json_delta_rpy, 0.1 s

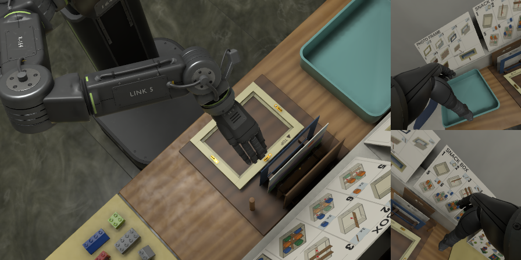R 580 -71 385, 0 0 -100, 100 0 0, 81, tips 13 -10 103, 18 89 104, 3 90 105, -11 90 102, -24 88 86. L 456 370 371, -3 -23 -97, -99 -14 6, 81, tips 13 10 103, 18 -89 104, 3 -90 105, -11 -90 102, -24 -88 86. Base. Camera 860 -317 1457, -31 16 -94, 68 73 -10

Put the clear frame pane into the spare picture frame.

{"left": {"position": {"x": 6.9, "y": -24.1, "z": -14.1}, "rotation": {"roll": -2.8, "pitch": 1.2, "yaw": 0.1}}}
